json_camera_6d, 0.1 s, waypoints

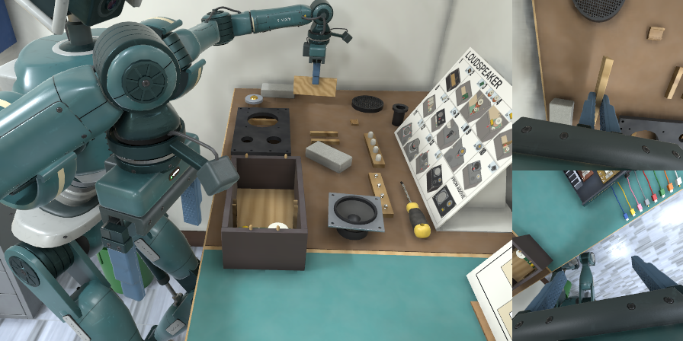R -100 85 486, 0 82 57, -38 53 -76, 110. L 188 -288 1395, 0 82 58, -17 57 -80, 9. Base. Camera 656, 0 -82 -57
{"right": {"position": [-0.100, 0.085, 0.486], "rotation": [0.926, 0.217, -0.309, -0.377, 0.531, -0.759], "gripper": 0.110}, "left": {"position": [0.188, -0.288, 1.395], "rotation": [0.986, 0.093, -0.140, -0.168, 0.569, -0.805], "gripper": 0.009}, "base": [0.000, 0.000, 0.000]}

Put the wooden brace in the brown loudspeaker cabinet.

{"right": {"position": [-0.100, 0.085, 0.486], "rotation": [0.926, 0.215, -0.309, -0.377, 0.528, -0.761], "gripper": 0.110}, "left": {"position": [0.163, -0.257, 1.310], "rotation": [0.986, 0.096, -0.138, -0.168, 0.569, -0.805], "gripper": 0.000}, "base": [0.000, 0.000, 0.000]}
